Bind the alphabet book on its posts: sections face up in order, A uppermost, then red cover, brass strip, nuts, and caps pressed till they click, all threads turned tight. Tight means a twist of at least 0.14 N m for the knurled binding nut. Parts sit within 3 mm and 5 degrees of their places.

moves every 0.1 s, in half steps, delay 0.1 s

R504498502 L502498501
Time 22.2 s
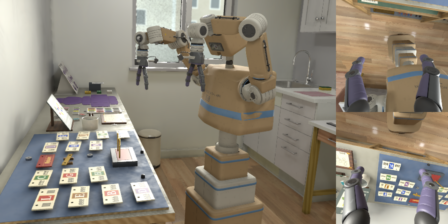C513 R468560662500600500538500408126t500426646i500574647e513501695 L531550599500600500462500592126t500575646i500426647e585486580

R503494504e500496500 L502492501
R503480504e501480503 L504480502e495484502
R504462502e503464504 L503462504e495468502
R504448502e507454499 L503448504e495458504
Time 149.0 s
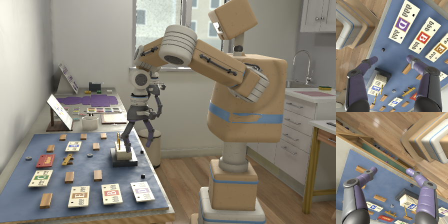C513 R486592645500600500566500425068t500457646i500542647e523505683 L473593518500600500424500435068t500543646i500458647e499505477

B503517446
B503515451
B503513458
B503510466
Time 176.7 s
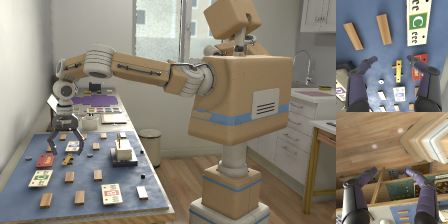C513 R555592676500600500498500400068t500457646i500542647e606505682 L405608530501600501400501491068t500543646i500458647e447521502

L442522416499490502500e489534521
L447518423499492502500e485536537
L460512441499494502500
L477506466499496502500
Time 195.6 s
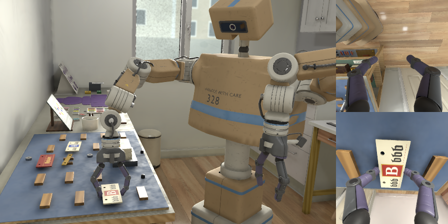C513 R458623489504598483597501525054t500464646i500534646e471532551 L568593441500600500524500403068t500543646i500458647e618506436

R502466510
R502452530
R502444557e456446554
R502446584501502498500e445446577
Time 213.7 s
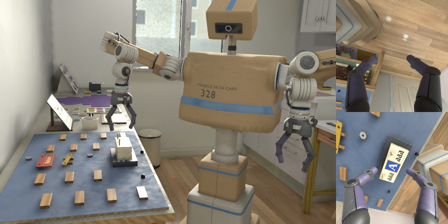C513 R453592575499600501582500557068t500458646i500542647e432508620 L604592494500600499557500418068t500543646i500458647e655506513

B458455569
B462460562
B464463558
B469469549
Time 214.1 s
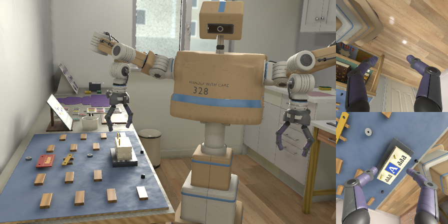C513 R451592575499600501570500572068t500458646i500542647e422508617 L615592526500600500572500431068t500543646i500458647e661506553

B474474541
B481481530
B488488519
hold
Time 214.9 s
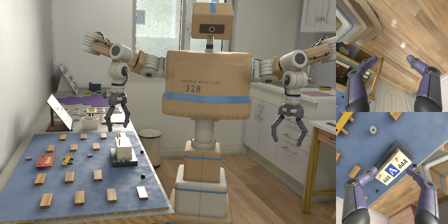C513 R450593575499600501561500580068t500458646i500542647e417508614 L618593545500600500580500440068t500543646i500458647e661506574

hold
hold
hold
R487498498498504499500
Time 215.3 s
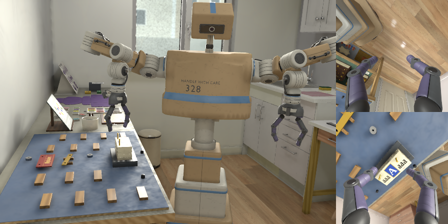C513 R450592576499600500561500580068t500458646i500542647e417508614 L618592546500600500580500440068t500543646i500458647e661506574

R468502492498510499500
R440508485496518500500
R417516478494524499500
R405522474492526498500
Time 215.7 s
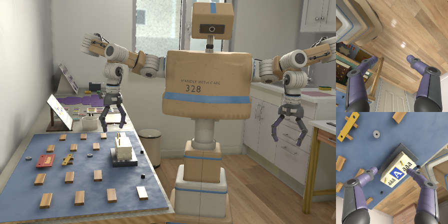C513 R441594573500600498568501573068t500458646i500542647e413513619 L618592546500600500580500440068t500543646i500458647e661506574

R401526474492528498500
R401528474492528498500
R401530474492528498500e495516506
R401532474492528498500e497516496
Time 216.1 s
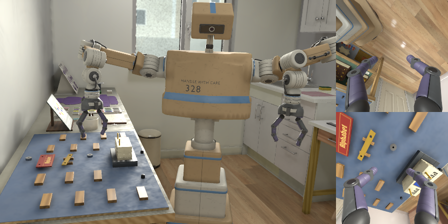C513 R420600567502600494581502558068t500458646i500542647e410519623 L618592546500600500580500440068t500543646i500458647e661506574

R402530472492528498500e499520488
R400530471492530498500e503530472
R400530471492530498500
R402530472493528496500
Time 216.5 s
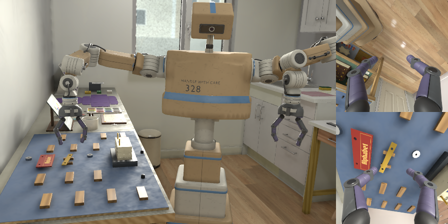C513 R399607561504599489592501540068t500458646i500542647e411524618 L618592546500600500580500440068t500543646i500458647e661505574

R410528474493526496500
R434518480494520499500e527536439
R457512487496514500500e525536448
R483504494e517520466
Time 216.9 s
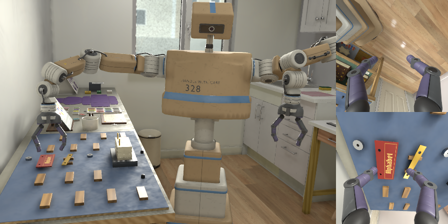C513 R382613557504599484597500525068t500458646i500542647e415530607 L618592546500600500580500440068t500543646i500458647e661506574

R496498498497502501500e507510486
R503496499e503504495
hold
hold
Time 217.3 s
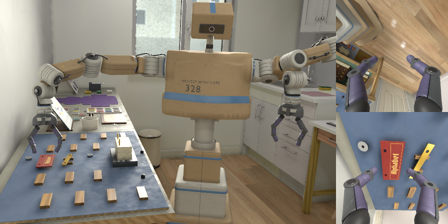C513 R380614556504598483597500523068t500458646i500542647e416531605 L618592546500600500580500440068t500543646i500458647e661506574

hold
hold
R504496505
hold
R504494505
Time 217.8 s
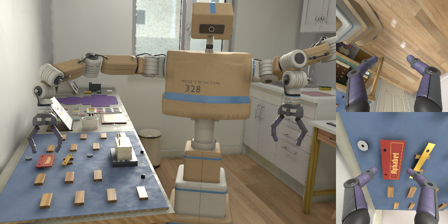C513 R380614556504598483597500523068t500458646i500542647e416531606 L618592546500600500580500440068t500543646i500458647e661506574

hold
hold
hold
R504506500
R504516500
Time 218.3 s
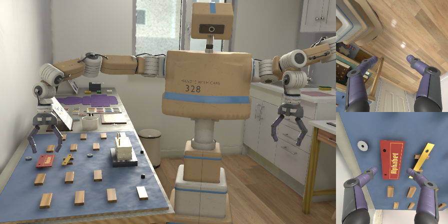C513 R380614556504598483597500523068t500458646i500542647e416531606 L618592546500600500580500440068t500543646i500458647e661506574

R504530497
R505538496
R505534496
R504520497t500506500i500494500
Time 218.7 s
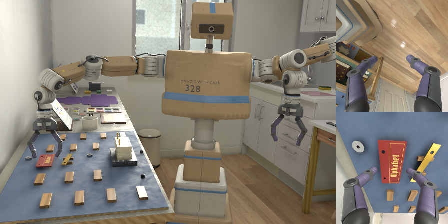C513 R381621555504599483597500523068t500458646i500542647e417536603 L618592546500600500580500440068t500543646i500458647e661506574

R504508500t500501500i500498500
R504502502t500505499i500492499
Rt500505500i500495500
Ri500495500
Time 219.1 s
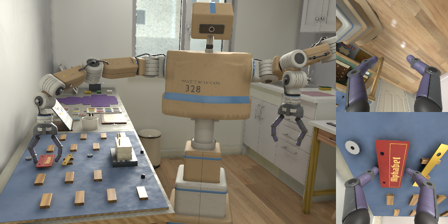C513 R381623554504598483597500523059t500462646i500537646e418537602 L618592546500600500580500440068t500543646i500458647e661506574

R503496504t500500501i500500501
Rt500502499i500494499
Rt500506499i500489498
hold
R503492504t500508499i500490498
R504478505i500490499
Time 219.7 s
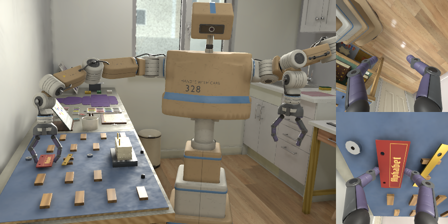C513 R381623554504598483597500523054t500464646i500534646e418537602 L618592546500600500580500440068t500543646i500458647e661506574

R511464505
R539452511
R571444519
R595444526
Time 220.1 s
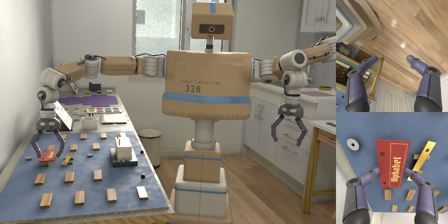C513 R387615556504598483597500523054t500464646i500534647e412531613 L618592546500600500580500440068t500543646i500458647e661506574

R606452530
R609460529
R611462528
R611464528e498482517
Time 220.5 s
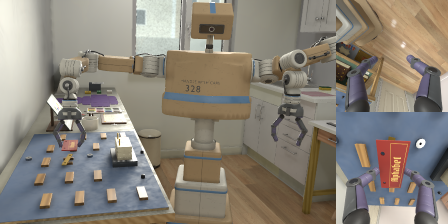C513 R409606561503598482597501523054t500464646i500534647e408529625 L618592546500600500580500440068t500543646i500458647e661506574

R611464528e503472504
R611464530e506470492
R612464531e509468482
R615466530e512464472
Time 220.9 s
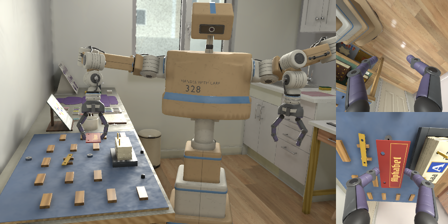C513 R432599566503598482597501523054t500464646i500534647e409524626 L618592546500600500580500440068t500543646i500458647e661506574

R613470529e520454461
R611480530e527454451
R606490530e531458444
R581500526
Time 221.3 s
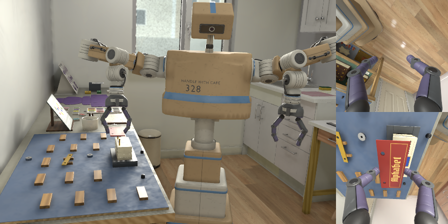C513 R454595571503598482597501523054t500464646i500534647e413515617 L618592546500600500580500440068t500543646i500458647e661506574

R553504519
R529504510
hold
hold
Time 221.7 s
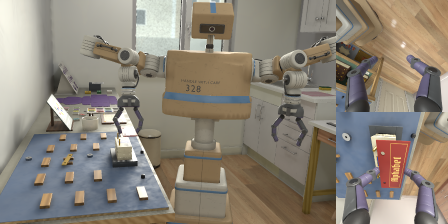C513 R462596573504598483597500523054t500464646i500534647e416513612 L618592546500600500580500440068t500543646i500458647e661505574

R501498503
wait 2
R499498502
hold
R499498502
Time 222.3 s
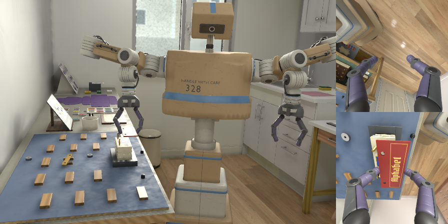C513 R461596573504598483597500523054t500464646i500534647e416513612 L618592546500600500580500440068t500543646i500458647e661505574

hold
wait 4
R489502499
R478506495
R473512495
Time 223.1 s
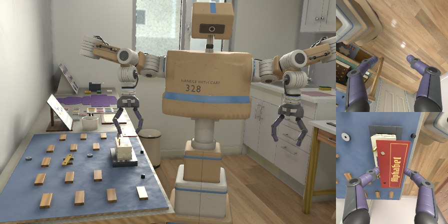C513 R460597573504598483597500523054t500464646i500534647e415514614 L618592546500600500580500440068t500543646i500458647e661505574

R478516495
R487518498
R496514500499500502500
R501508503
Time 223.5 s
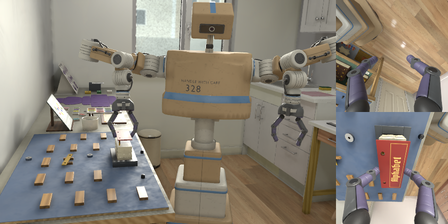C513 R456601572504598483597500523054t500464646i500534647e413517615 L618592546500600500580500440068t500543646i500458647e661505574

hold
hold
hold
R501504503
R501514503
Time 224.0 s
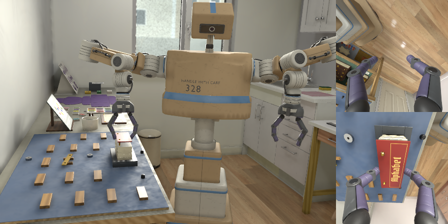C513 R456602572504598483597500523054t500464646i500534647e413518614 L618592546500600500580500440068t500543646i500458647e661505574

R501516503
R501514503t500505500i500492499
R501508503t500502500i500497500
R499504502t500499500i500501500
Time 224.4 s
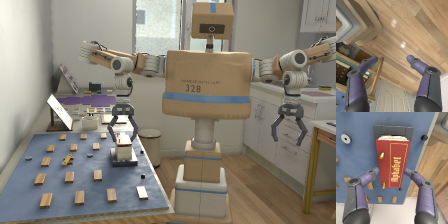C513 R456605572504599483597500523054t500464646i500535647e413519614 L618592546500600500580500440068t500543646i500458647e661505574

Rt500497500i500503500
R502498501t500495500i500505500
Rt500494500i500507500
Rt500496500i500505500
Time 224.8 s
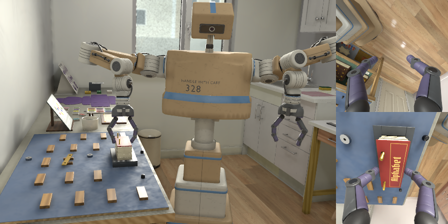C513 R456606572504598483597500523062t500460646i500538647e413520613 L618592546500600500580500440068t500543646i500458647e661505574

hold
R501496503
R501486503
R501472503
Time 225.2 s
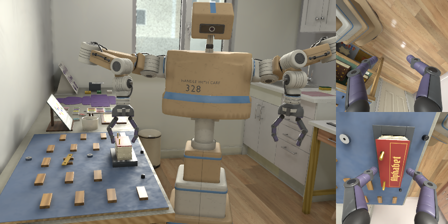C513 R456606572504598483597500523068t500457646i500542647e413519614 L618592546500600500580500440068t500543646i500458647e661505574

R501452503
R501438503
R501444503e503470511
R501462503
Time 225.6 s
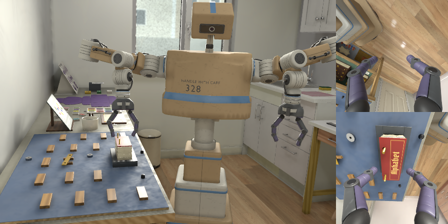C513 R456596572504598483597500523068t500457646i500542647e413515617 L618592546500600500580500440068t500543646i500458647e661506574

R501480503
hold
hold
hold
Rt500495501i500505501
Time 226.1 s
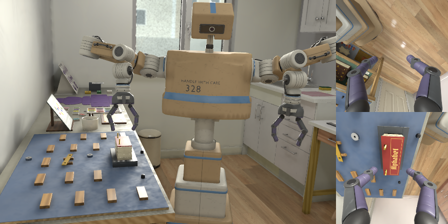C513 R456592572504598483597500523068t500457646i500542647e414513617 L618592546500600500580500440068t500543646i500458647e661506574

Rt500485502i500515502
Rt500474501i500523501
Rt500475499i500524499
Rt500484498i500518498
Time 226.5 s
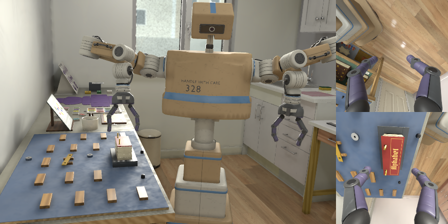C513 R456593572504598483597500523115t500432648i500564649e414513617 L618592546500600500580500440068t500543646i500458647e661506574

hold
Rt500497499
Rt500499499
R497498501t500505500i500495500
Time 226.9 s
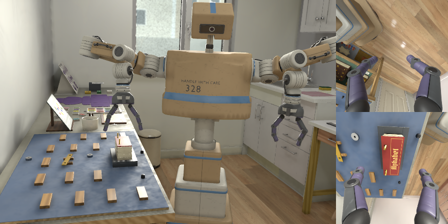C513 R456593572504598483597500523126t500426646i500574647e414513617 L618592546500600500580500440068t500543646i500458647e661506574

R487502498502502501500t500513500i500488500
R473510495t500512500
R449520490504504500500t500510499i500490499
R425530484507506499500t500506500i500490500
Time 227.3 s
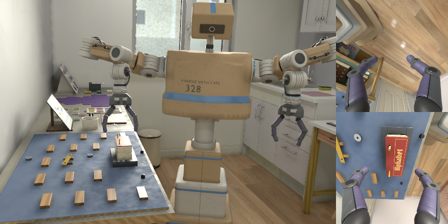C513 R450595570503599485598500521105t500439646i500561647e412516619 L618592546500600500580500440068t500543646i500458647e661506574

R413536482508508502500t500505500i500489500
R407538479508508502500t500505500i500488500
R405540478508508502500t500506500i500489499
R409538480507508504500t500507500i500489494e503508486
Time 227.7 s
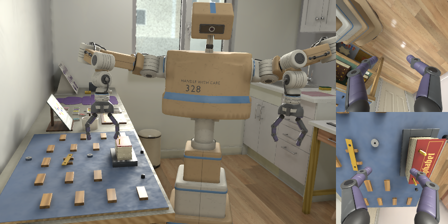C513 R431604566503600492599498516084t500446646i500547647e411522620 L618592546500600500580500440068t500543646i500458647e661506574

R407538479507508504500t500508500i500488488e508504475
R405536478507508504500t500508498i500488485e514504464
R409538480507508504500t500508495i500489489
R416532479504508505500t500508492i500489495
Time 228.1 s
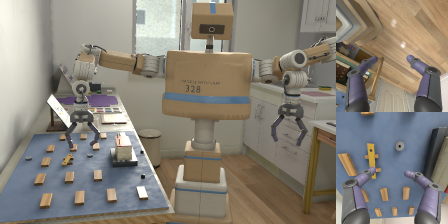C513 R411612562502600498599498510058t500457644i500531632e413523614 L618592546500600500580500440068t500543646i500458647e661506574

R438524484503506504500t500509490i500491499e517520457
R460514491503504504500t500511489i500495500e511520470
R484506496t500509492i500497500e506510483
R496500500t500507496i500498500
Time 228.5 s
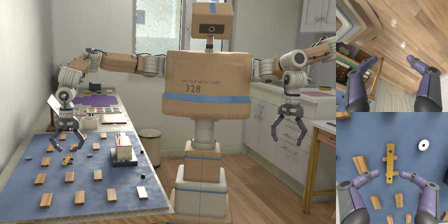C513 R401617560500600500600499507037t500469632i500523631e415526608 L618592546500600500580500440068t500543646i500458647e661506574

Rt500505499
Rt500505500
Rt500505500
hold
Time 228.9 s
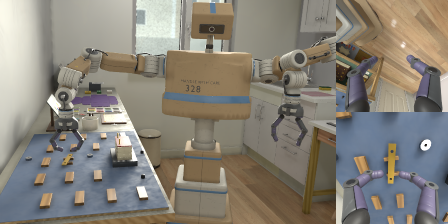C513 R401617560500600500600500507030t500476631i500522631e415526608 L618592546500600500580500440068t500543646i500458647e661506574

R504496502
R504494502
hold
R504496502
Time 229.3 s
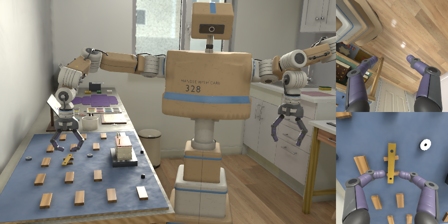C513 R401616560500600500600500507028t500477631i500522631e415526608 L618592546500600500580500440068t500543646i500458647e661506574

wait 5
R501506503
R499516502
R499530502
R499538502e502530487
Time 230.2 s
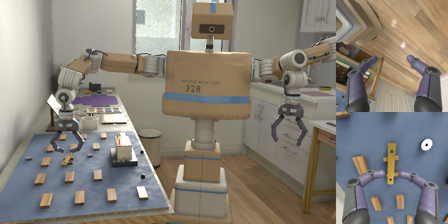C513 R401619560500600500600500507028t500477631i500522631e415528607 L618592546500600500580500440068t500543646i500458647e661506574

R499534502
R501522503t500504500i500494500
R502510501t500510500i500489500
Rt500510500
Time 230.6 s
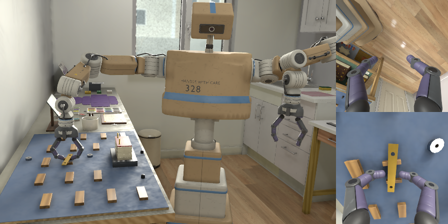C513 R401626560500600500600500507023t500480631i500519631e416532606 L618592546500600500580500440068t500543646i500458647e661506574

Rt500507499i500494499
Rt500497498i500498498
Rt500498497i500494496
Rt500501497i500491495
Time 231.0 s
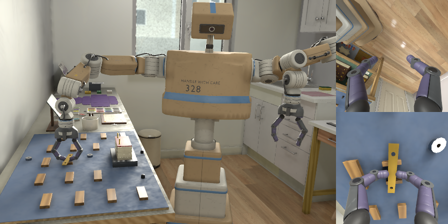C513 R400626559500600500600500507015t500483630i500515631e416532606 L618592546500600500580500440068t500543646i500458647e661506574

Ri500493496
Rt500505499i500495498
Rt500504500i500497500
hold
R503496504t500503499
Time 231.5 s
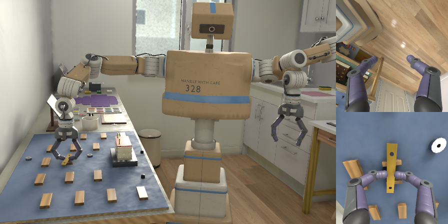C513 R400626559500600500600500507012t500483630i500512630e416532606 L618592546500600500580500440068t500543646i500458647e661506574

R503482504
R507464504
R534446508498498499500t500504499i500495498
R566436516500496500500
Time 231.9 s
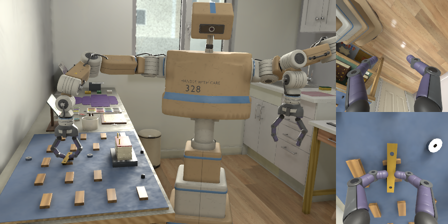C513 R401622560500600500600500507012t500484630i500512631e414529609 L618592546500600500580500440068t500543646i500458647e661506574

R588438521500494500500
R603442524500492500500e497472514
R606448525501492498500e504464505
R606448525501492498500e509460496
